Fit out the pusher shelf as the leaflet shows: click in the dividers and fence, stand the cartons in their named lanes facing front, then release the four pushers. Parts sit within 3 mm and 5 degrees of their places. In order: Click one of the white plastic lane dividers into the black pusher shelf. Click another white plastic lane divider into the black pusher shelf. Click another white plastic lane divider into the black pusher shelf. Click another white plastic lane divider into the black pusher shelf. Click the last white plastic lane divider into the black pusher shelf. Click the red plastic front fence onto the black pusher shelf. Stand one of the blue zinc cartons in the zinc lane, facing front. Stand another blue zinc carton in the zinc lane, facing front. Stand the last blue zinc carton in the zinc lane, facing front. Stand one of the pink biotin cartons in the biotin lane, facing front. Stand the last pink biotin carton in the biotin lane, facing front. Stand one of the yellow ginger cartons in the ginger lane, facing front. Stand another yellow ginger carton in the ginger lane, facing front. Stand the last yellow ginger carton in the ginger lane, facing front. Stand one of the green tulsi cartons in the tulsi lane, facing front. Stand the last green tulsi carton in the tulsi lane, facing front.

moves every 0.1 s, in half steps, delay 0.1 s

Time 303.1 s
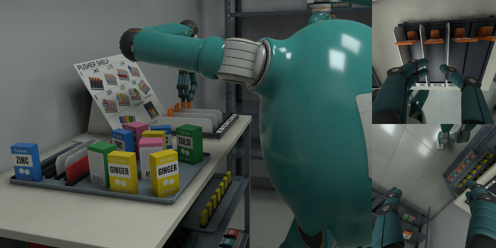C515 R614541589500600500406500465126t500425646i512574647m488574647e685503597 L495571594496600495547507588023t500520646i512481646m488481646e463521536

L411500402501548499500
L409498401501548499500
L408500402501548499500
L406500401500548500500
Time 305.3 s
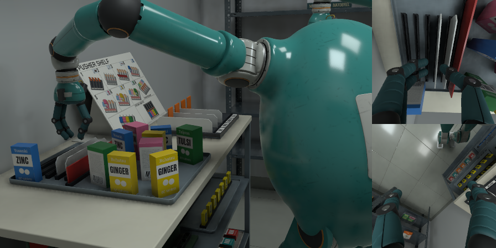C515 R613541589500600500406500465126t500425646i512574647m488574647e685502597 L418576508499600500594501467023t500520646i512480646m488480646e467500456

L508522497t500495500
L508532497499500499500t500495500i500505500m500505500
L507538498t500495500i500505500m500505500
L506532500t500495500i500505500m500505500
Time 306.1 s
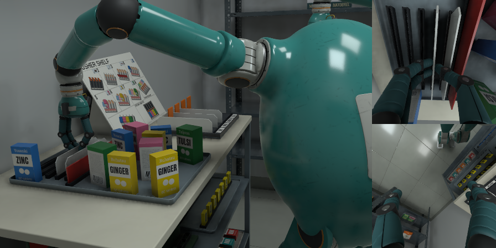C515 R613541589500600500406500465126t500425646i512574647m488574647e685502597 L419586508499600499594500467001t500509646i512491647m488491647e466500457

L500498500t500488494i500508496m500509496
L500486500t500478486i500517491m500517491e502504491
L501470501t500470480i500523487m500523487
L505440507500498500500t500472481
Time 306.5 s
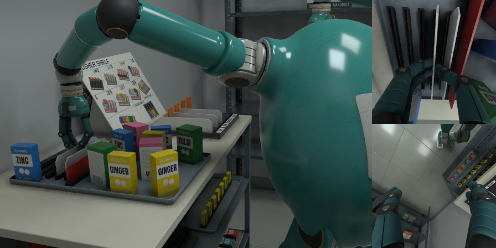C515 R613541589500600500406500465126t500425646i512574647m488574647e685502597 L419586508499600499594500467000t500508646i512492647m488492647e466501457

L511414515500494500500i500523488m500523488
L527400536501486501500
L546398556501478501500m500523487
L564418578499468501500
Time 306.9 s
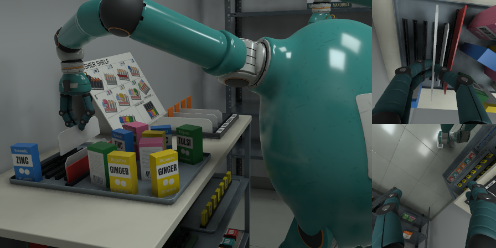C515 R613541589500600500406500465126t500425646i512574647m488574647e685502597 L423568512499600500596501472000t500506644i512493646m488492646e468499454

L576446591499462501500
L584474601500458500500
L585490602501458501500
L585500602501456501500
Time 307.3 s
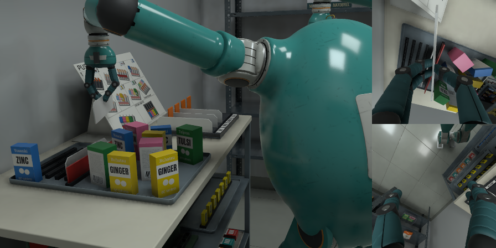C515 R614541589500600500406500465126t500425646i512574647m488574647e685502597 L438555531497600499600503498000t500506644i512493646m488492646e464499461

L585500602501456501500
L585500602500456500500
L585500602500456500500e469544620
L585502602500456503500e482538630
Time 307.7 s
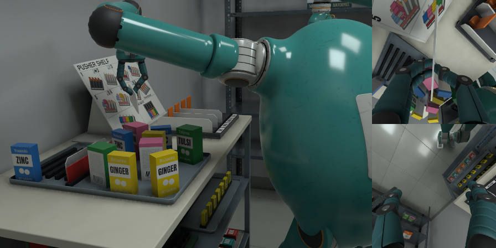C515 R613541589500600500406500465126t500425646i512574647m488574647e685502597 L454555550496600499596504526000t500506644i512493646m488492646e455507481

L587500604500458503500e496532635
L585500602499458501500e510524634
L585500602499456501500
L585502602499456501500e540500626
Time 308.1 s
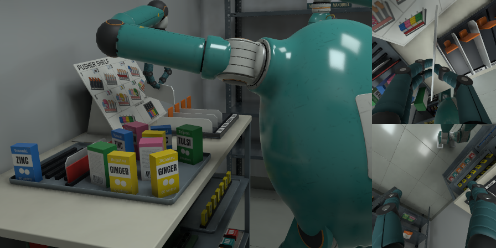C515 R613541589500600500406500465126t500425646i512574647m488574647e685502597 L475555576495600497581506558000t500506644i512493646m488492646e454514510

L588500602500456500500e552488618
L587500601499458501500e563478609
L584502601499458501500e573482604
L575502590501462501500
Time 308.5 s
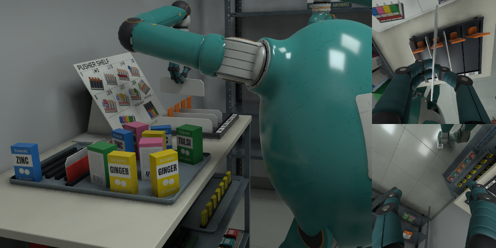C515 R613541589500600500406500465126t500425646i512574647m488574647e685503597 L494555598496600494558507581000t500506644i512493646m488492646e465513537

L564508578501468501500
L548524557500476500500
L531542537500484500500
L512562516
